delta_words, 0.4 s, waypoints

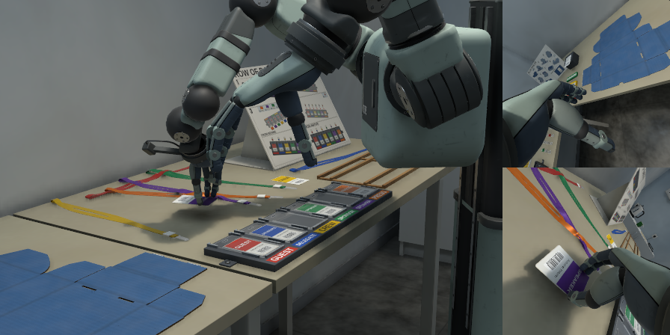R -106 384 1308, 1 100 3, 36 -3 93, 40, tips 12 13 104, 20 64 105, 6 66 105, -8 36 47. L 10 157 673, 0 100 0, 100 0 0, 81, tips 13 10 103, 18 -89 104, 3 -90 105, -11 -90 102. Base. Camera 427, 0 24 97, 100 2 0

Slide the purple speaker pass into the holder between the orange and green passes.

R right 6 away 8 ccw 17 close 14t502513498i499495499m500495499r500499501 L right 0 tipaway 0 B500500500
